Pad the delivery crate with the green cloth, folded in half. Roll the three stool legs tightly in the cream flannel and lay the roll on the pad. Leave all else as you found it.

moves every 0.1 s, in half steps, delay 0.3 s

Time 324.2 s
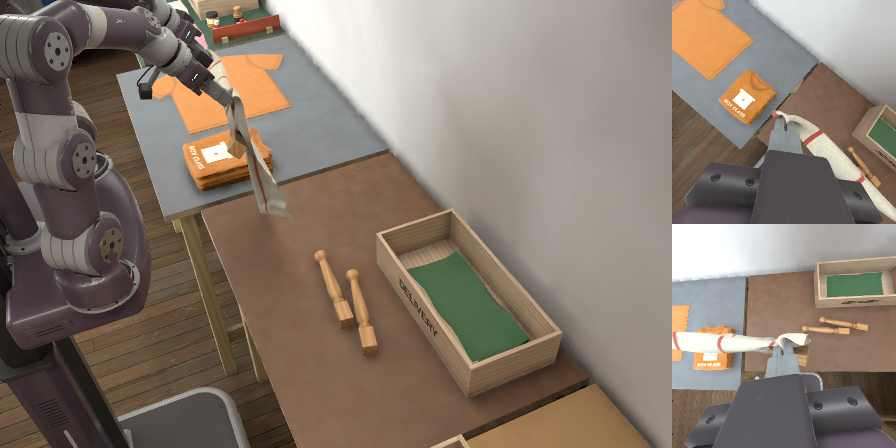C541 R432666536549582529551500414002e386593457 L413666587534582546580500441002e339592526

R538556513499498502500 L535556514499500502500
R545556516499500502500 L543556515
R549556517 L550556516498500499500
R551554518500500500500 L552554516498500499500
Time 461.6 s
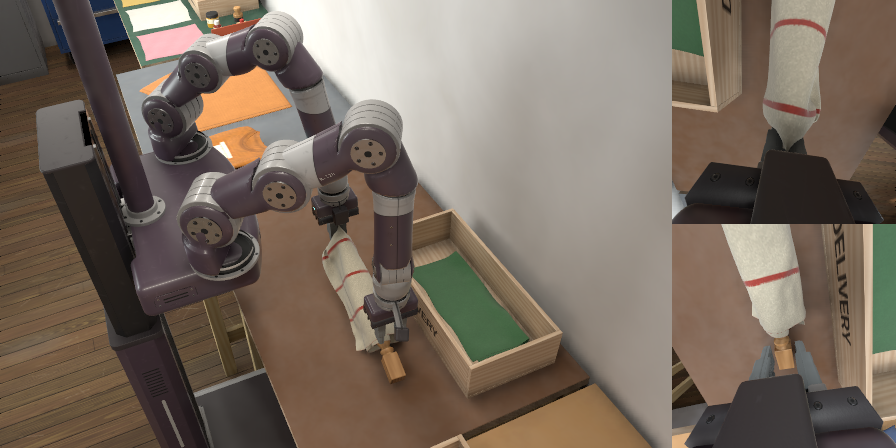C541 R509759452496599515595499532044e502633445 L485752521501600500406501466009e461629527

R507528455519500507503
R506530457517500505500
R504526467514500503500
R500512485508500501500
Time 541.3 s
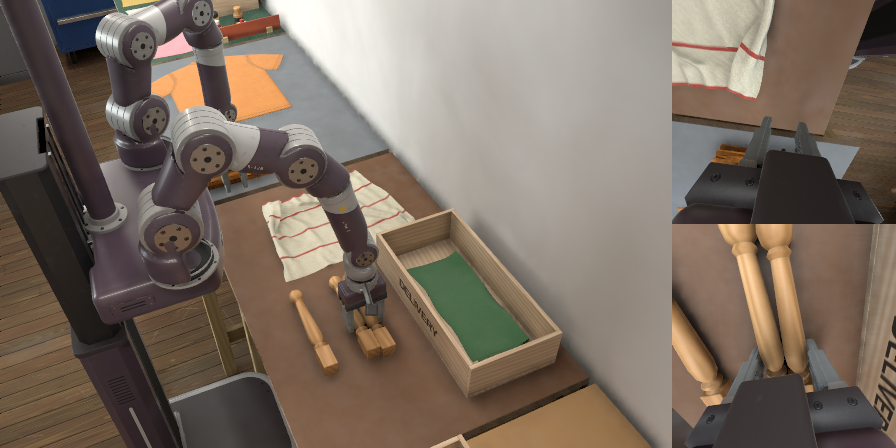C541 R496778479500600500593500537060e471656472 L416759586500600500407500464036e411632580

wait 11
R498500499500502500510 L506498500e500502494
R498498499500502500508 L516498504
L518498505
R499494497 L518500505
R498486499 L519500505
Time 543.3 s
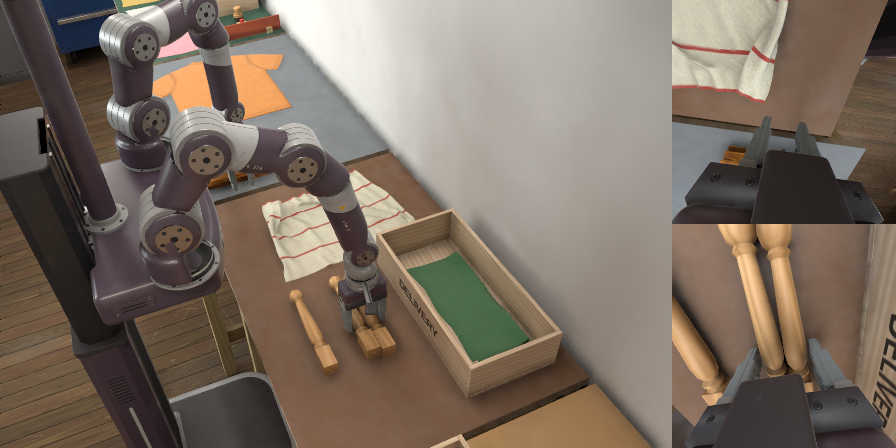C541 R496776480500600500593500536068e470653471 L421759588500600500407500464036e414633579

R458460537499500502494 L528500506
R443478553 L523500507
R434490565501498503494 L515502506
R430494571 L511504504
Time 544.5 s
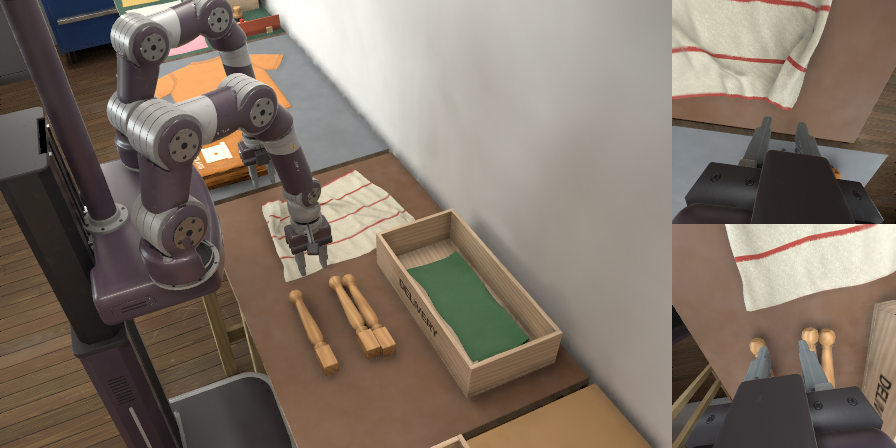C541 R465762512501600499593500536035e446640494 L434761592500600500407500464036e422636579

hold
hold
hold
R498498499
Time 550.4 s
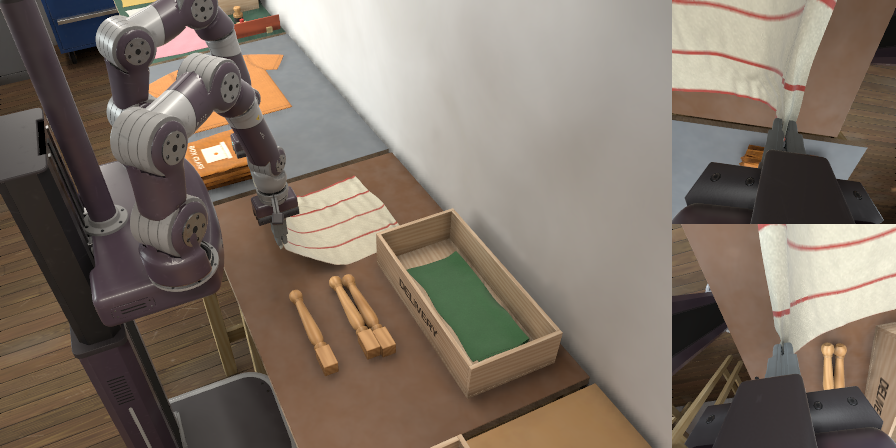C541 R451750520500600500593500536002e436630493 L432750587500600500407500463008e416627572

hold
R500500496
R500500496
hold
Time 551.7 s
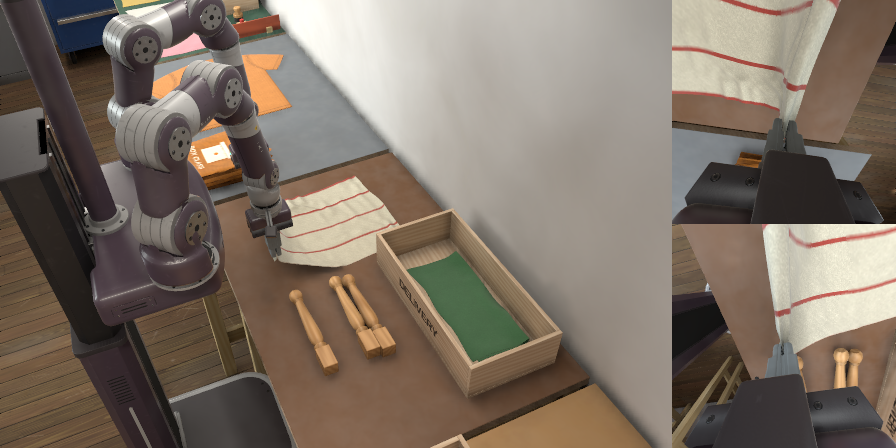C541 R445760518500600499593500536002e435638498 L428761586500600499407499463008e419636577

R480538490 L488536498
R480538490 L489534496
R480536490 L489534496
R482534491502500501510 L489532496503500499506
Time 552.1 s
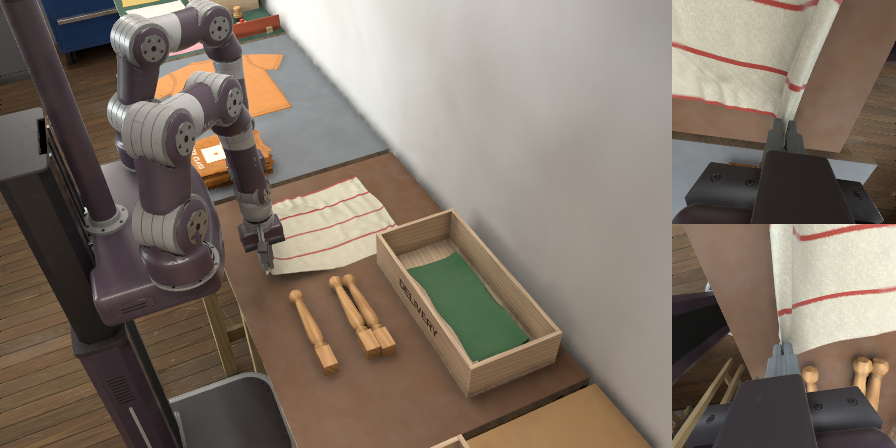C541 R440769516500600500593500536002e433645501 L424770585500600499407500463008e420644581

R487522491502500501507 L491520496
R488508491500500500516 L491506495500500500510
R490500494 L491500495500500500500
R491500495500500500524 L491500495500500500509
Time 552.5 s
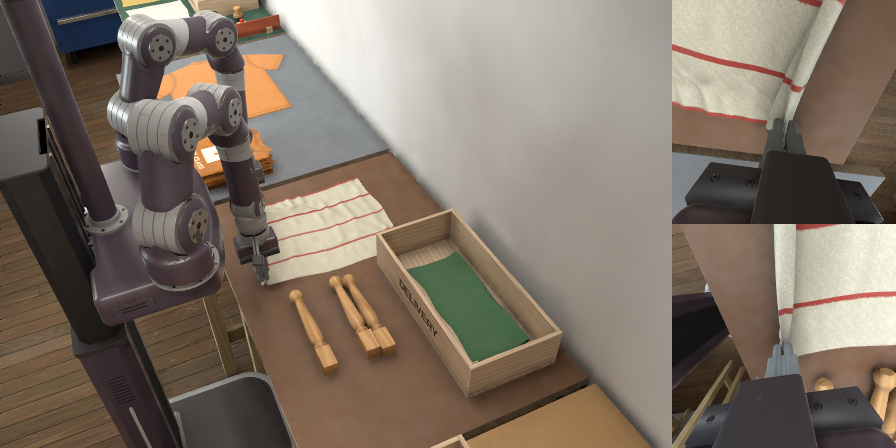C541 R436777515500600500593500536002e432651504 L422777585500600500407500464014e421650583

R491500495 L490500494
R490500494500500500505 L488500493500500500503
R488500493 L486498492
R486498492500500500503 L482496491
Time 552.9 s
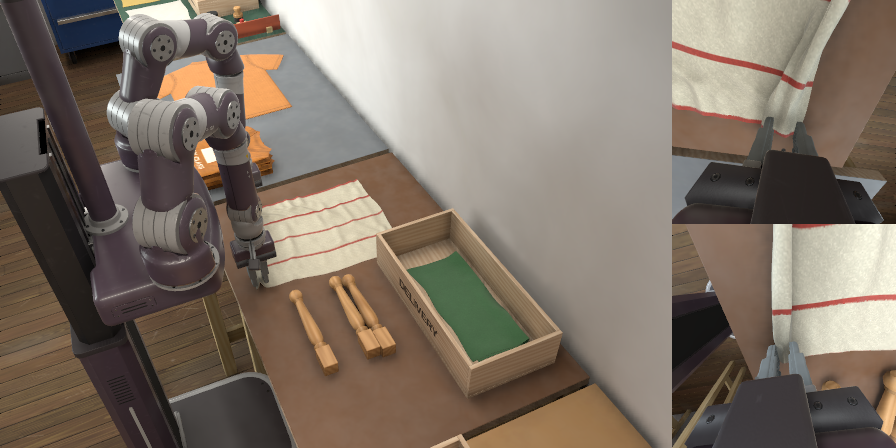C541 R434778514500600500593500536026e431651504 L420778584500600500407500463030e420651584

R488490493 L482492491
R492482493e491486484 L483484494
R502466494 L491466496
R511450498 L499448502502500501503
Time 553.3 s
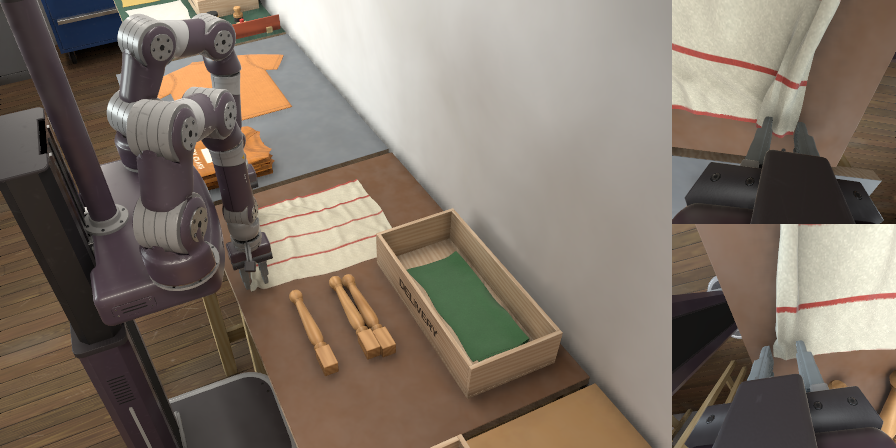C541 R432777513500600500593500536035e429650503 L417778583500600500407500464033e418650584

R515442499 L505438504
R517444500 L507440505500500500500
R511464500 L503462503
hold
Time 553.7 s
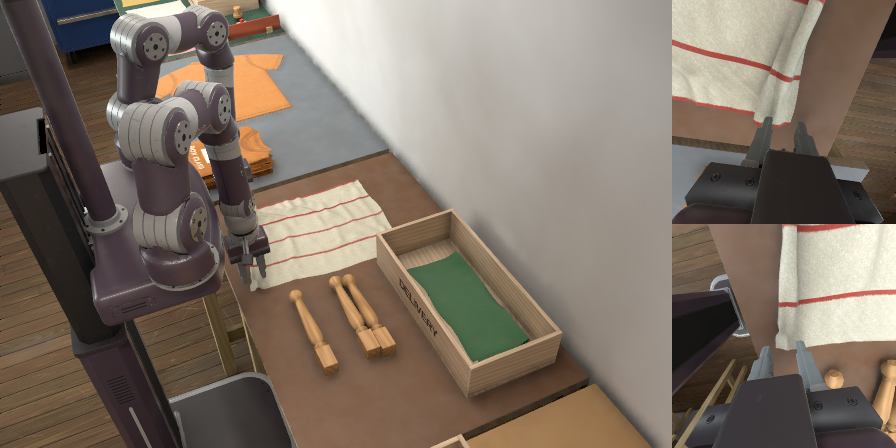C541 R433769513500600500593500536035e429642498 L416769583500600500407500463036e415640581

hold
R500498500
hold
hold
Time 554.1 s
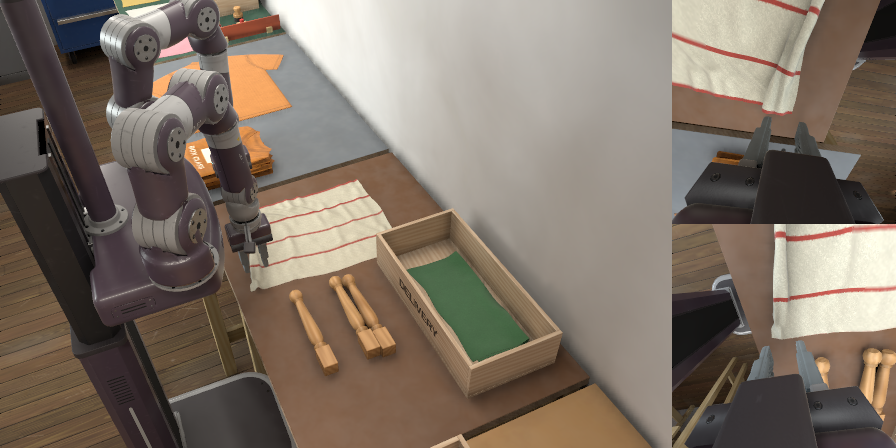C541 R434763513500600500593500536035e429638496 L416763584500600500407500463036e414636580

hold
R517496489500500500503 L518514498500500500481
R531494482500500500507 L534530500500500500464e539530509
R538494478 L540536501e543536510
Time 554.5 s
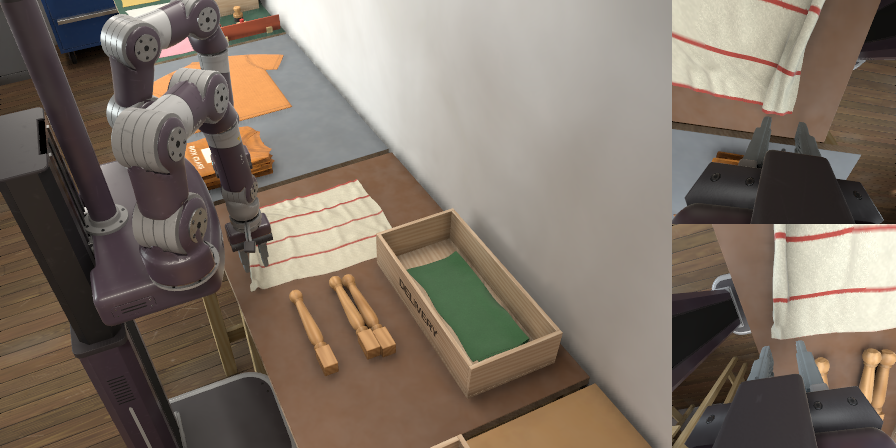C541 R434763513500600500593500536035e429638496 L416763584500600500407500463036e414636580

R542496475500500500504 L536536501e538538508
R545496472 L523540502
R548496469501500498503 L508542501
R546498470 L501534498
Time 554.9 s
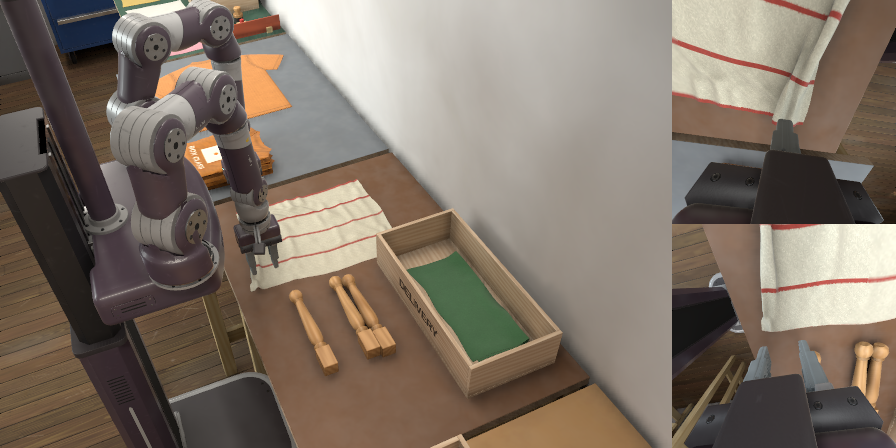C541 R442762509500600500593500536046e435637493 L424771584500600500407500463000e422644582

R540500473498500499503 L499520497
R537500476 L499512497
R537500476498500499504 L496510499
R540498475 L485506494
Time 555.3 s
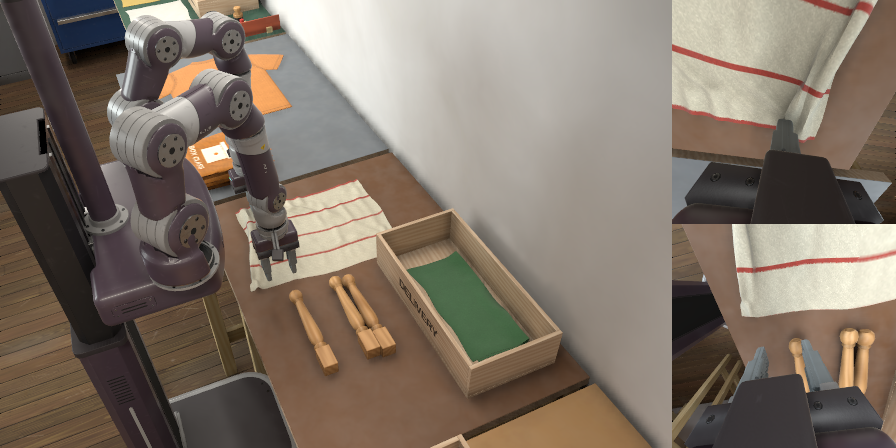C541 R452762504499600501593500536052e441636489 L425778585500600500407500463000e425651583

R542498473501500498504 L472502489
R544498474 L466502487
R544500474499500497503 L465502486
R544500474 L465502486
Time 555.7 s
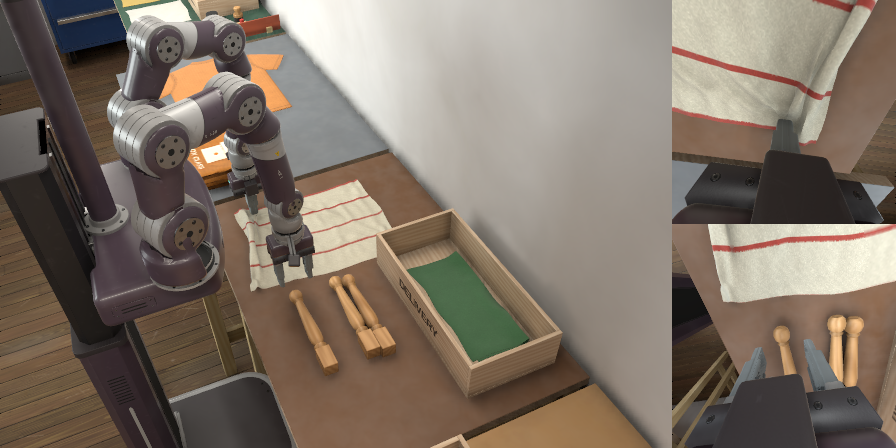C541 R461762499499600501593500536060e447637485 L423779584500600500407500463000e424652584

R542498473498500499504 L465502486
R542498473 L465502486
R542498473498500499504 L463502486
R544498474 L464502488
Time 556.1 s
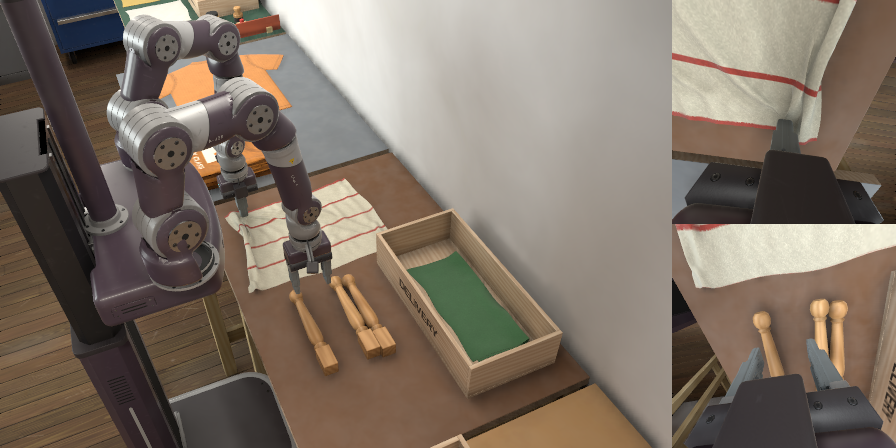C541 R470762494500600500593500536067e453638481 L416779582501600500407501464000e421653586

R543498472501500498503 L464502488
R544498474 L465500486
R542498475498500499504 L465500486
R542498475 L465498486
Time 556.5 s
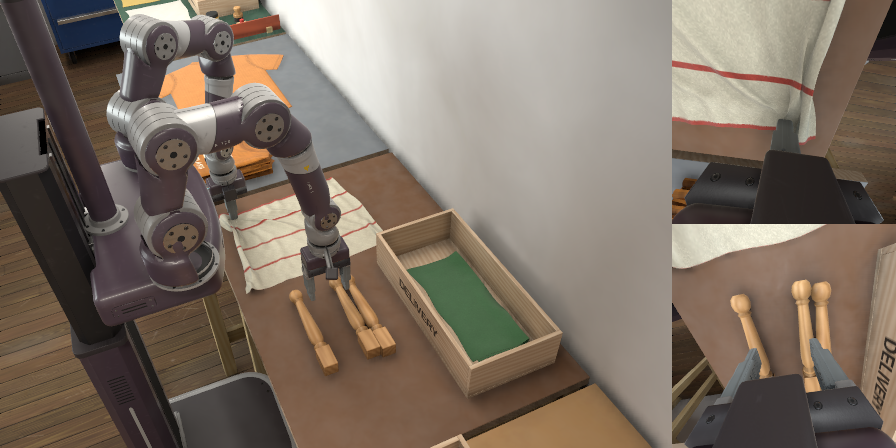C541 R480762488500600501593500536074e458639476 L409779579501600500407501463000e416653588

R537498476 L468490490
R531500480 L482474497
R528498483501500498503 L495460502500500500516
R521498484 L509450505
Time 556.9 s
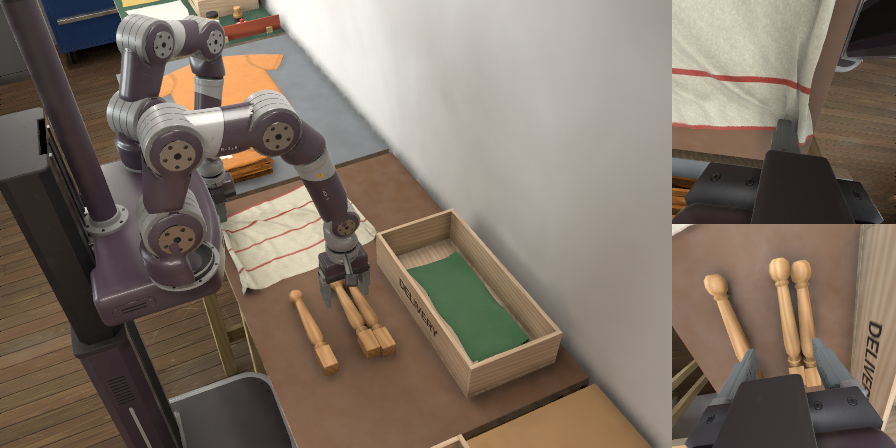C541 R489762483499600500593501536078e463640473 L402779577501600500407500463000e411653591

R518498488 L518446509500500500522
R515498489 L524446511
R512500492 L524448511
R507500494 L515466506
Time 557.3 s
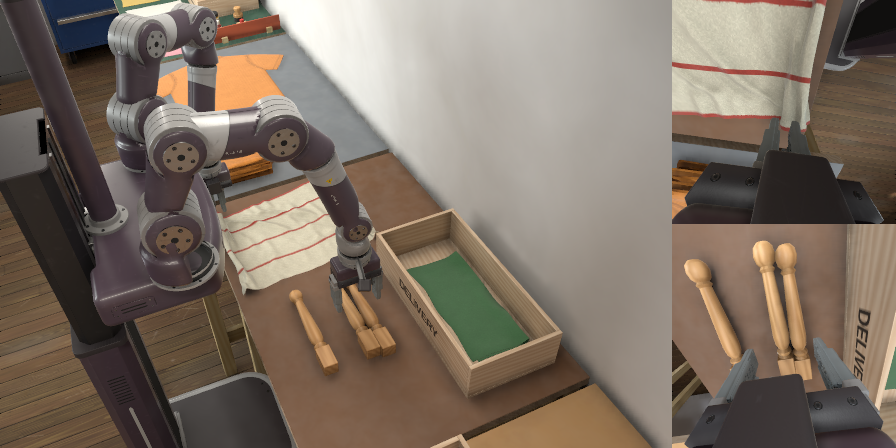C541 R494762480500600501593500536081e465641470 L404769578501600500407501463035e409642588

R501498496
hold
hold
hold
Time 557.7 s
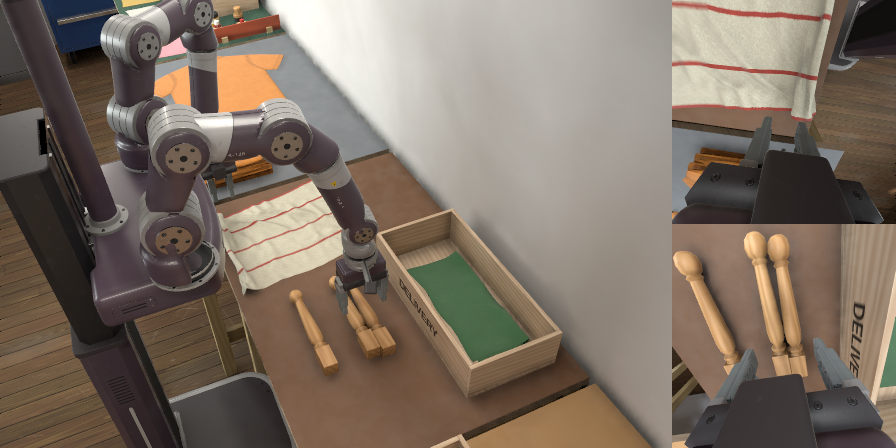C541 R496762479500600501593500536081e466642470 L407762580500600500407500464035e410635584

hold
R498498499
R499498502
hold
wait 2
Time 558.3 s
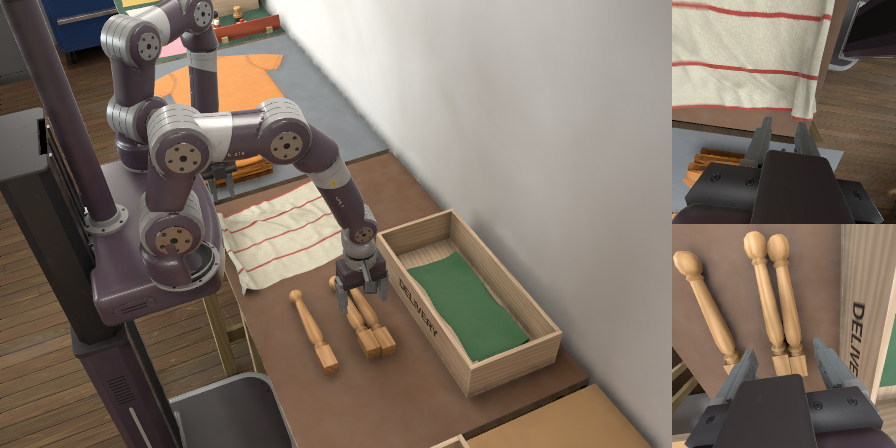C541 R496762479500600500593500536081e466642470 L407762580501600500407500463035e410635584

R498490538500498500491 L528498515500498500500
R498482577500496500480 L559496531500496500500
R498478594500494500500 L568496539500496500500
R498478594500494500489 L568496539500496500500
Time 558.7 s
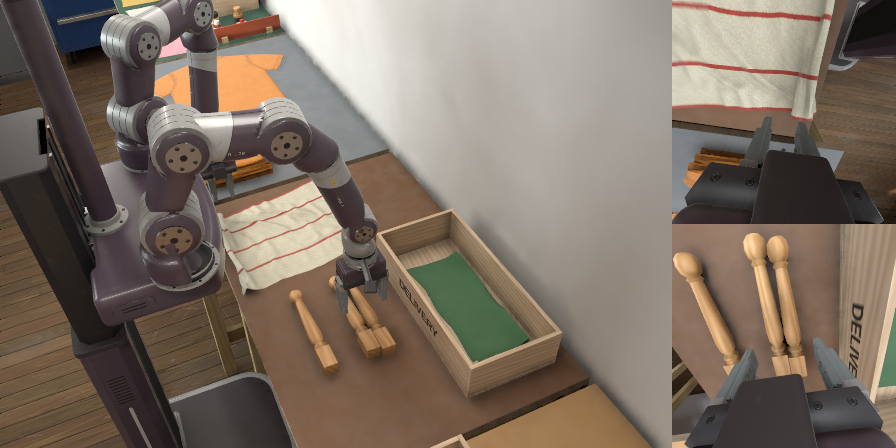C541 R496761482500600500593500537075e466641472 L410762581501600500407501463035e411635583

R498476594500494500500 L567496537500494500500
R498476594502496501491 L567496537500494500500
R499480592502496501500 L567496537501494498500
R502484591502494501495 L568496535501496498500
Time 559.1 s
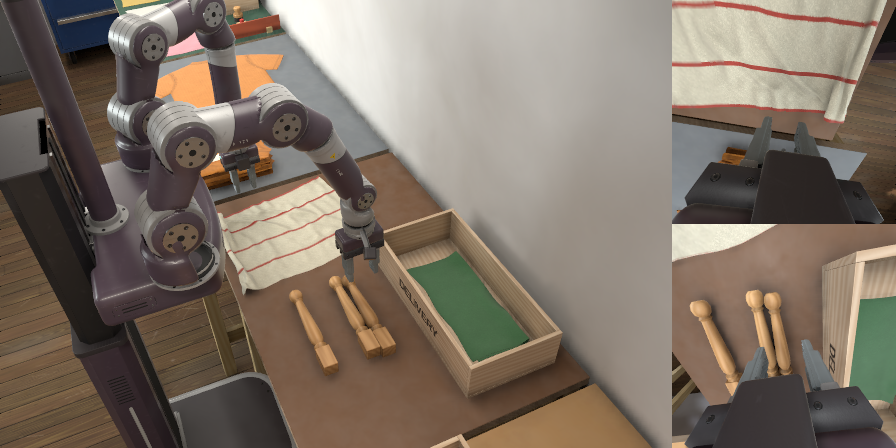C541 R496756503500600499591500541050e463641483 L425761590500600500409500459035e418634582

R504492589502494501500 L568498535501496498500
R507500586502494501500 L568498535500494500500
R511510583503494499500 L568498535500494500500
R513518582503494499500 L568500535501494498500
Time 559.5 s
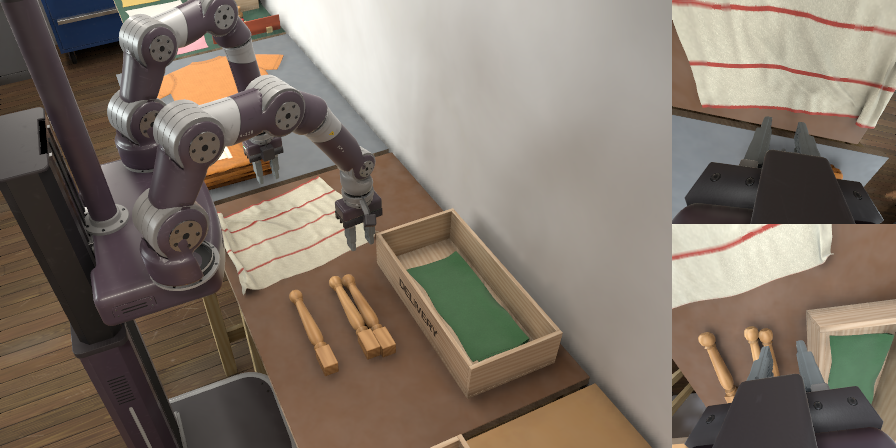C541 R497753522500600499590500544036e462643493 L440761598500600500410500456035e425637583

R515522583503494499500 L569500533501494498500
R518522582502492501500 L567500532501494498500
R519522580502492501500 L566500534501494498500
R514522574503494499500 L563500531501494498500
